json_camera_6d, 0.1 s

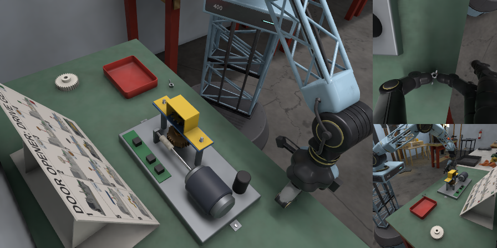R 277 186 742, -6 66 75, 79 -43 44, 8, tips 0 -18 158, 30 94 176, 0 13 160, -30 95 177. Camera 676, 7 -66 -75
{"arm": {"position": [0.277, 0.186, 0.742], "rotation": [-0.616, -0.615, 0.493, 0.786, -0.430, 0.444], "gripper": 0.008, "thumb": [0.000, -0.018, 0.158], "index": [0.030, 0.094, 0.176], "middle": [0.000, 0.013, 0.160], "ring": [-0.030, 0.095, 0.177]}}

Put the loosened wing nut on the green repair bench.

{"arm": {"position": [0.277, 0.188, 0.743], "rotation": [-0.616, -0.615, 0.493, 0.786, -0.430, 0.444], "gripper": 0.000, "thumb": [0.000, -0.011, 0.154], "index": [0.030, 0.094, 0.176], "middle": [0.000, 0.003, 0.154], "ring": [-0.030, 0.095, 0.177]}}
